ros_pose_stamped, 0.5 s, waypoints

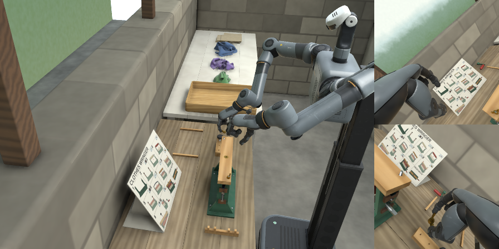R 530 -39 200, 2 2 -100, 96 28 2, 16, tips 17 23 123, 25 68 125, 6 44 67, -13 41 60. L 443 492 511, 28 -7 -96, -93 24 -28, 26, tips 16 -18 124, 26 -75 125, 6 -44 75, -13 -40 67. Base. Camera 396 1559 1225, 18 -83 -53, -97 -22 2
right_pose: {position: {x: 0.5303, y: -0.0389, z: 0.1996}, orientation: {x: 0.599, y: 0.801, z: 0.014, w: 0.002}}
right_gripper: {position: 0.0163}
right_thumb: {thumb_x: 0.0167, thumb_y: 0.0232, thumb_z: 0.1232}
right_index: {index_x: 0.0254, index_y: 0.0682, index_z: 0.1248}
right_middle: {middle_x: 0.0056, middle_y: 0.0438, middle_z: 0.0674}
right_ring: {ring_x: -0.0133, ring_y: 0.0413, ring_z: 0.0601}
left_pose: {position: {x: 0.4431, y: 0.4923, z: 0.5114}, orientation: {x: -0.608, y: 0.781, z: -0.113, w: 0.089}}
left_gripper: {position: 0.0255}
left_thumb: {thumb_x: 0.0164, thumb_y: -0.0177, thumb_z: 0.1239}
left_index: {index_x: 0.0261, index_y: -0.0755, index_z: 0.1247}
left_middle: {middle_x: 0.0056, middle_y: -0.0440, middle_z: 0.0746}
left_ring: {ring_x: -0.0131, ring_y: -0.0403, ring_z: 0.0666}
base: {forward: 0.0000, left: 0.0000, turn_left: 0.000}

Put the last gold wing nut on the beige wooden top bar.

right_pose: {position: {x: 0.5251, y: 0.0370, z: 0.2613}, orientation: {x: 0.339, y: 0.941, z: 0.015, w: -0.008}}
right_gripper: {position: 0.0015}
right_thumb: {thumb_x: 0.0176, thumb_y: 0.0284, thumb_z: 0.1224}
right_index: {index_x: 0.0255, index_y: 0.0628, index_z: 0.1237}
right_middle: {middle_x: 0.0056, middle_y: 0.0438, middle_z: 0.0673}
right_ring: {ring_x: -0.0132, ring_y: 0.0413, ring_z: 0.0600}
left_pose: {position: {x: 0.4435, y: 0.4925, z: 0.5111}, orientation: {x: -0.608, y: 0.781, z: -0.113, w: 0.089}}
left_thumb: {thumb_x: 0.0163, thumb_y: -0.0176, thumb_z: 0.1238}
left_index: {index_x: 0.0259, index_y: -0.0754, index_z: 0.1245}
left_middle: {middle_x: 0.0056, middle_y: -0.0440, middle_z: 0.0747}
left_ring: {ring_x: -0.0133, ring_y: -0.0402, ring_z: 0.0667}
